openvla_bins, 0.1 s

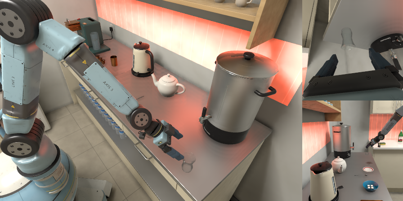R 114 186 755, 72 58 39, 9 -63 77, 94. Camera 1608, -1 -78 -63

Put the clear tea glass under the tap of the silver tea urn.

130 130 127 128 128 128 255
